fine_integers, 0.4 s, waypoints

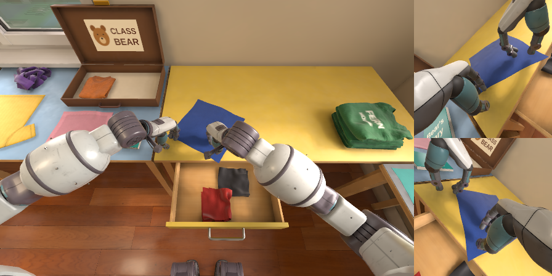R 553 -33 772, 1 1 -100, 94 33 1, 28, tips 22 33 153, 30 81 155, 6 82 154. L 574 158 775, 0 0 -100, -88 47 0, 28, tips 21 -34 153, 30 -83 155, 6 -82 155. Base. Head 0 58. Camera 193 0 1410, 53 0 -85, 0 -100 0
55307,-3270,77240,18085,25620,176,2808,2176,3307,15324,2964,8141,15477,582,8169,15438,57382,15836,77477,16194,-26902,55,2825,2115,-3377,15323,2987,-8255,15463,604,-8229,15465,0,0,0,15,10119

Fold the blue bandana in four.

55833,-4083,77336,20361,23856,194,2662,2100,3411,15327,2963,8136,15478,585,8163,15441,61421,14088,77778,13694,-28244,14,2809,2151,-3360,15345,2978,-8280,15425,605,-8244,15471,3,-2,0,15,10115
